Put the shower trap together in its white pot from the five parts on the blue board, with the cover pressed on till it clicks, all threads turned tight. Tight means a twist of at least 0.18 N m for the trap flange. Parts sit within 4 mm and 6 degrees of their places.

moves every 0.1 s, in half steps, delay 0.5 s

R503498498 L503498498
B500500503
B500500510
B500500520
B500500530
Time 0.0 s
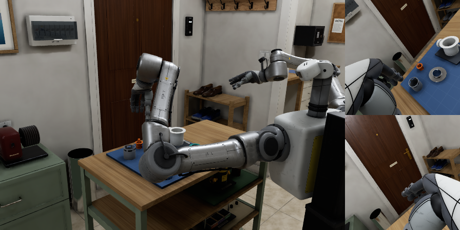C518 R579579622413548506507500600104t509490633i525612635m507613635r489613631e698566627 L473592528500600500540500408104t509510633i525388635m507387635r489387631e493601442

B500500540
B500500549
B500500557
B500500564
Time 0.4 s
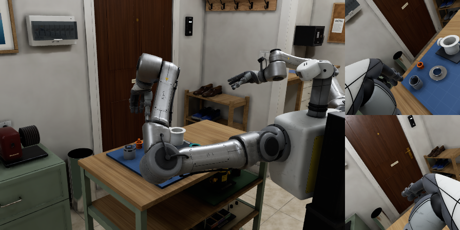C518 R576579621413548504505500600104t509490633i525612635m507613635r489613631e697565628 L473592525500600500542500409104t509510633i525388635m507387635r489387631e493601440

B500500570
B500500575
B500500580
B500500582
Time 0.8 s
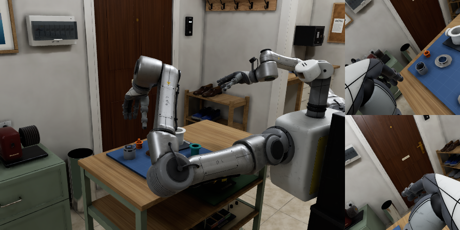C518 R561579612413548493493500600104t509490633i525612635m507613635r489613631e682565634 L470592504500600500553500415104t509510633i525388635m507387635r489387631e501601424

B500500583
B500500583
B500500581
B500501579
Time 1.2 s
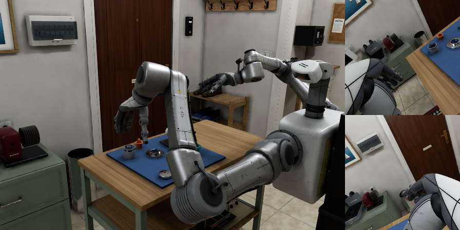C518 R538579593416549475472500596104t509490633i525612635m507613635r489613631e653565640 L472592468500600500569500428104t509510633i525388635m507387635r489387631e518601398

B500502574
B501502569
B501501562
B500500554
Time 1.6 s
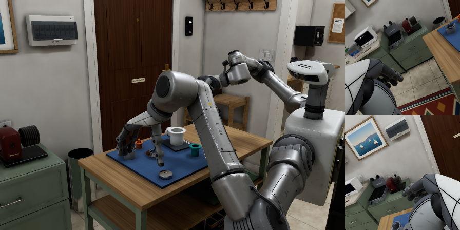C518 R519579566424548456450500586104t509490633i525612635m507613635r489613631e618566639 L485591430500600500585500447104t509510633i525388635m507387635r489387631e545602372

B499499545
B499499536
B500499527
B500499516
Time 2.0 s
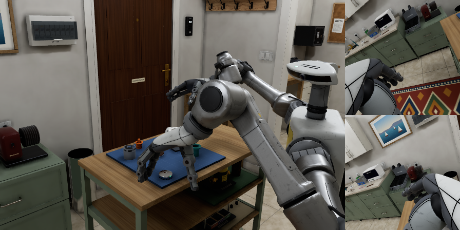C518 R507579539435548441432500574104t509490633i525612635m507613635r489613631e586566630 L502591398500600500594500466104t509510633i525388635m507387635r489387631e574601354

hold
hold
hold
hold
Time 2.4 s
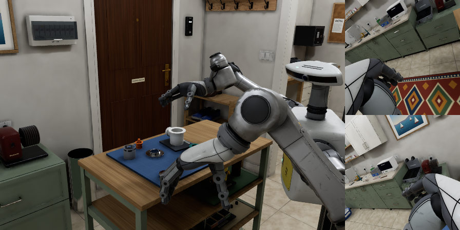C518 R502579522443548433424500565104t509490633i525612635m507613635r489613631e567566621 L516591382500600500598500478104t509510633i525388635m507387635r489387631e594601346

hold
hold
Ri498500500m499491500r500498500
Ri496500500m498468493r499474500
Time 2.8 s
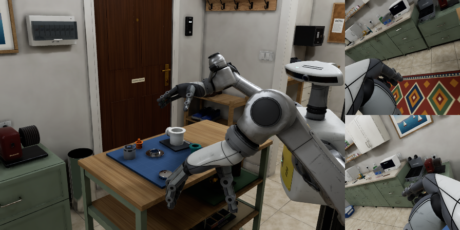C518 R501579520445548432423500563104t509490633i525612635m507613635r489613631e564566619 L518591380500600500598500480104t509510633i525388635m507387635r489387631e599601345

Ri493500500m499443471r499442481
Ri493500499m501448453r500436454
Rm502468454r501459445
Rr502486462
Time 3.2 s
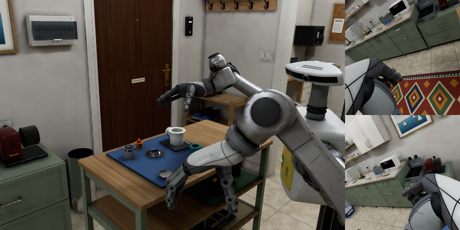C518 R501579519445548432423500563104t509490633i525612635m507613635r489613631e564566619 L518591379500600500598500480104t509510633i525388635m507387635r489387631e598601345

hold
Rm500499497r501500493
R494506502t501504501i500501500
R486516511502502496500t501507501i500498500m500500499
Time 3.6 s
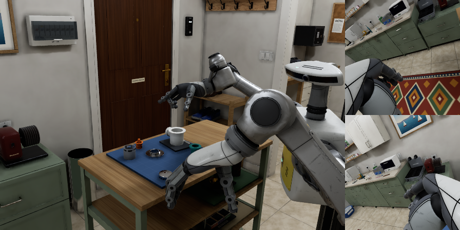C518 R501579520445548432423500563075t509490633i517610635m506552599r488548601e564566619 L517591379500600500598500480104t509510633i525388635m507387635r489387631e598601345

R475530523506506491500
R463546538510510489500t501504500i500497500
R453560549512510485500t500505501i500495501m500500499
R449566554513512482500t501521501i501478502m500500497r500500497
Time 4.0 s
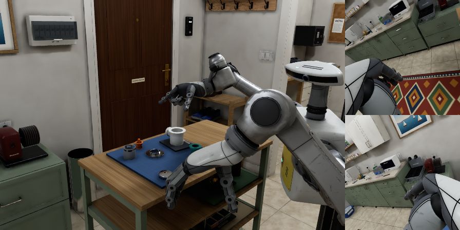C518 R501579520445548432423500563071t509490633i516608636m506547581r490543573e564566619 L517591379500600500598500480104t509510633i525388635m507387635r489387631e598601345

R448566557514512481500t500502500i500499500m501500500r499500500
R447568558515514483500t500514500i501488500m500500499r500500498
R447568558515514483500t498489498i499513498m500500502r500500502
R446568556514514481500
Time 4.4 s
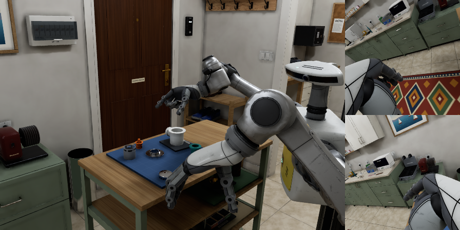C518 R496586526444555438426501567062t510497634i516605636m506547580r490544571e564568620 L517591379500600500598500480104t509510633i525388635m507387635r489387631e598601345

R447566555514514481500
R447566555515512483500
R447568558515512483500
R447570558515514483500t500499500
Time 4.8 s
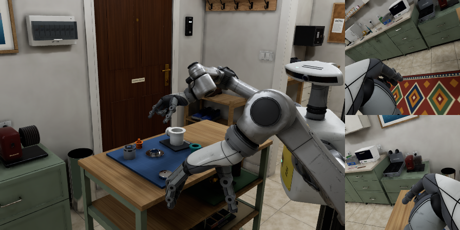C518 R485601539447568449432503574045t512509635i517593637m507547579r489544570e564573622 L517591380500600500598500480104t509510633i525388635m507387635r489387631e598601345

R446568556514514484500
R446568556514514484500
R446568556514514484500
R447564555514512484500
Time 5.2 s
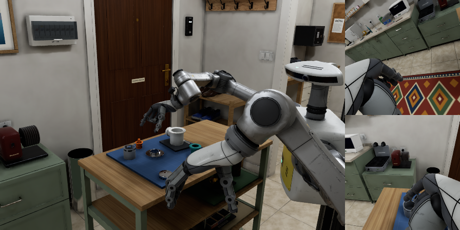C518 R475615552453579461440504580060t510499634i516604636m507547580r489544572e561577621 L517591379500600500598500480104t509510633i525388635m507387635r489387631e598601345

R453556549513512487500
R461540539511510491500
R471524528507506493500
R484510512
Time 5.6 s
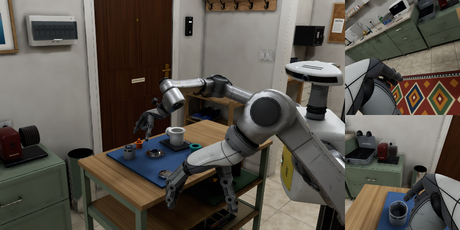C518 R464629565461588473448503585061t510498634i516604636m507547580r489544572e557583618 L517591379500600500598500480104t509510633i525388635m507387635r489387631e598601345

R494504502
hold
hold
hold
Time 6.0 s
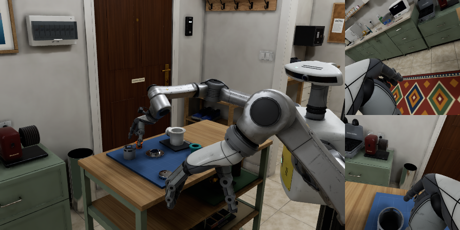C518 R456640575468593483455501589061t510498634i516604636m507547580r489544572e552587613 L517591380500600500598500480104t509510633i525388635m507387635r489387631e598601345

hold
R495504496
R492504495
hold
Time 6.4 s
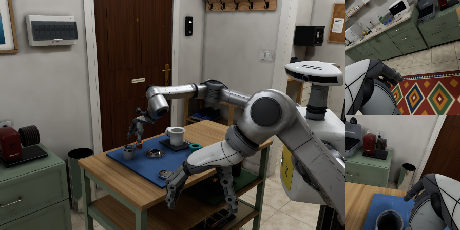C518 R455640576468593484455500589061t510498634i516604636m507547580r489544572e551588612 L517591379500600500598500480104t509510633i525388635m507387635r489387631e598601345

R496504498
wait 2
R490514495t500503500i500499500
R483526492502500499500t501507501i500495500
R482534490t501510501i500492500
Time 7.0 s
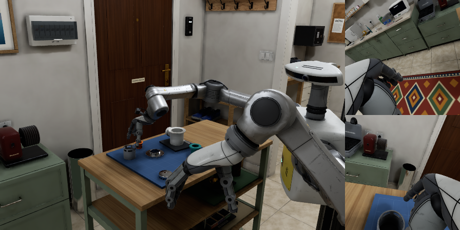C518 R454640576468593484455500589061t510498634i516604636m507547580r489544572e550588611 L517591379500600500598500480104t509510633i525388635m507387635r489387631e598601345

R483532492t502511500i500490499
R490524495t501509500i500490500
R493514497t501508500i500490500
Rt501509500i500489500
Rt501509500i500489500
